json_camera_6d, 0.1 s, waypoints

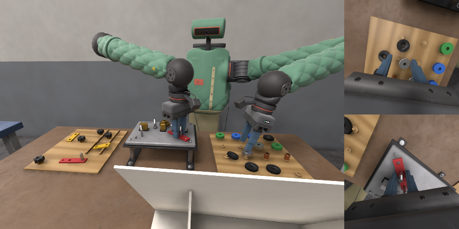R 24 66 579, 1 92 38, -72 27 -64, 21. L 258 98 571, -24 90 36, 8 -35 93, 49. Camera 376, -1 -92 -38
{"right": {"position": [0.024, 0.066, 0.579], "rotation": [0.695, 0.269, -0.667, -0.719, 0.273, -0.639], "gripper": 0.021}, "left": {"position": [0.258, 0.098, 0.571], "rotation": [-0.968, -0.252, -0.006, 0.085, -0.348, 0.934], "gripper": 0.049}}

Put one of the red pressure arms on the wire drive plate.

{"right": {"position": [0.024, 0.069, 0.581], "rotation": [0.704, 0.269, -0.657, -0.710, 0.274, -0.648], "gripper": 0.000}, "left": {"position": [0.258, 0.098, 0.571], "rotation": [-0.968, -0.251, 0.006, 0.094, -0.340, 0.936], "gripper": 0.049}}
